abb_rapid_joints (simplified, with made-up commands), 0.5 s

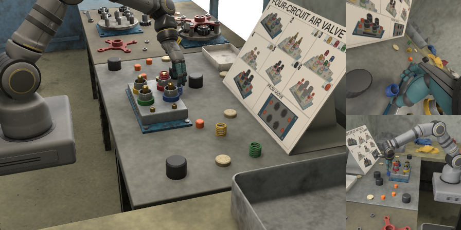R joints -20 33 2 84 -36 79 123, 507 62 54, 1 0 -100, 2 -100 0, 49, tips 12 8 104, 20 70 105, 6 70 106. Torso joints 509. Base. Camera 201 -1030 562, 22 84 -49, 96 -27 -2
MoveAbsJ [-19.7,32.9,1.8,84.4,-36.1,79.4,122.5], v10, fine, tool0;
g_MoveTo 48.9;
Set_thumb [12.3,8.4,104.5];
Set_index [20.3,69.9,105.5];
Set_middle [5.9,69.9,105.5];
Set_torso [508.7];
Set_base [0.0,0.0,0.0];

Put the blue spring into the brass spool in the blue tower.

MoveAbsJ [-19.8,34.2,1.6,84.5,-35.9,78.7,124.0], v20, fine, tool0;
g_MoveTo 38.1;
Set_thumb [12.3,14.4,104.5];
Set_index [20.3,64.9,105.5];
Set_middle [4.9,64.9,105.5];
Set_base [0.1,0.1,0.0];
